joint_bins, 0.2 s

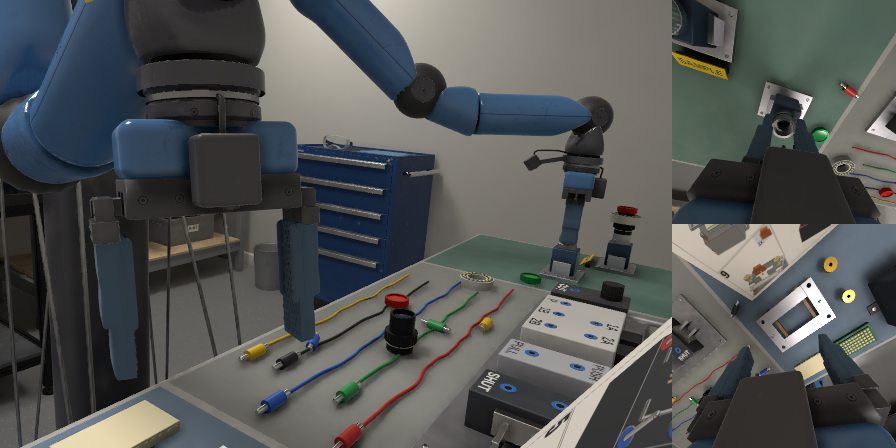R joints 10 11 112 0 -114 17, 496 -290 143, 14 -2 -99, -46 -89 -4, 94. L joints 34 42 50 0 -92 -26, 565 548 84, 0 0 -100, 14 -99 0, 32. Torso joints 772. Base. Camera 701 -483 273, -54 82 -21, 83 56 7

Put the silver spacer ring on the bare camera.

128 128 128 128 128 128 255 128 128 128 129 128 39 60 128 128 128 128
